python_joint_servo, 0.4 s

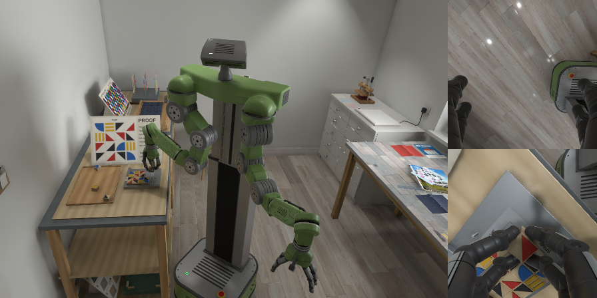R joints 89 -50 53 110 126 138 -46, 77 -434 77, -3 -10 -100, 11 99 -10, 5, tips 19 -10 146, 18 11 146, -18 10 146, -18 -9 146. L joints 52 -11 74 51 118 150 156, 346 532 140, 0 0 -100, 0 -100 0, 126, tips 18 74 147, 18 -74 147, -18 -74 147, -18 74 147. Torso joints 726. Base. Camera 1140 673 1094, -74 -44 -50, -53 84 5
right.servo_j([1.558, -0.867, 0.932, 1.917, 2.192, 2.415, -0.812])
right.gripper.move(0.005)
right.move_thumb(0.019, -0.010, 0.146)
right.move_index(0.018, 0.011, 0.146)
right.move_middle(-0.018, 0.010, 0.146)
right.move_ring(-0.018, -0.009, 0.146)
left.servo_j([0.899, -0.197, 1.295, 0.884, 2.057, 2.624, 2.729])
left.gripper.move(0.126)
left.move_thumb(0.018, 0.074, 0.147)
left.move_index(0.018, -0.074, 0.147)
left.move_middle(-0.018, -0.074, 0.147)
left.move_ring(-0.018, 0.074, 0.147)
torso.move(0.726)
base.move(0.000, 0.000, 0.000)

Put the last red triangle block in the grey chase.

right.servo_j([1.555, -0.843, 0.886, 1.916, 2.221, 2.374, -0.779])
right.gripper.move(0.000)
right.move_thumb(0.018, -0.001, 0.141)
right.move_index(0.019, -0.004, 0.139)
right.move_middle(-0.017, -0.001, 0.142)
right.move_ring(-0.017, 0.004, 0.141)
